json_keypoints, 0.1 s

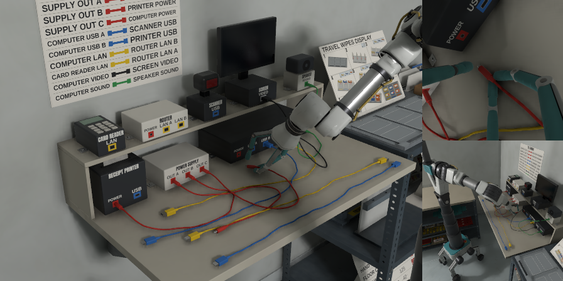R 512 -496 870, 56 -17 -81, -78 22 -59, 26, tips 0 -40 199, 8 4 200, -8 5 200. Base. Camera 107 860 1621, 35 -84 -42, -93 -38 -1
{"arm": {"points": [444.7, -476.1, 966.8, 529.9, -501.5, 883.0, 494.3, -491.5, 856.3], "thumb": [0.0, -40.2, 199.2], "index": [7.6, 4.0, 199.9], "middle": [-7.6, 4.6, 199.8]}, "base": [0.0, 0.0, 0.000]}

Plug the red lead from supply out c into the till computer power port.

{"arm": {"points": [426.1, -471.3, 952.6, 526.0, -499.4, 888.3, 496.9, -491.3, 855.2], "thumb": [0.0, -40.6, 198.8], "index": [7.2, 3.8, 199.8], "middle": [-7.2, 4.3, 200.0]}, "base": [0.0, 0.1, 0.000]}
